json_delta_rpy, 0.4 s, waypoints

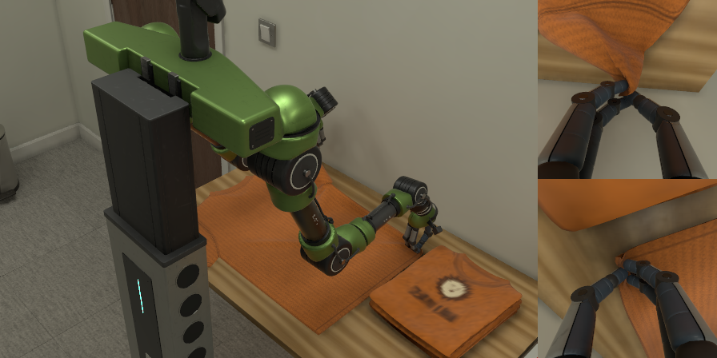R 637 -230 799, -6 0 -100, -97 23 6, 0, tips 0 -8 146, 12 3 147, -12 5 147. L 716 284 888, 21 0 -98, -1 100 0, 0, tips 0 3 146, 12 -7 147, -12 1 146. Base. Camera -701 -1036 2109, 55 60 -58, 74 -67 0

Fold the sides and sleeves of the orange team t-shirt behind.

{"right": {"position": {"x": -0.6, "y": -0.5, "z": 15.6}, "rotation": {"roll": 0.1, "pitch": -2.0, "yaw": 0.0}, "thumb": {"thumb_x": 0.0, "thumb_y": 30.7, "thumb_z": -19.4}, "index": {"index_x": 0.0, "index_y": -23.1, "index_z": -13.6}, "middle": {"middle_x": 0.0, "middle_y": -23.3, "middle_z": -12.6}}, "left": {"position": {"x": -1.2, "y": -3.4, "z": 13.6}, "thumb": {"thumb_x": 0.0, "thumb_y": -28.6, "thumb_z": -19.1}, "index": {"index_x": 0.0, "index_y": 24.5, "index_z": -13.1}, "middle": {"middle_x": 0.0, "middle_y": 19.8, "middle_z": -11.9}}, "base": {"forward": 0.1, "left": 0.0, "turn_left": 0.0}}
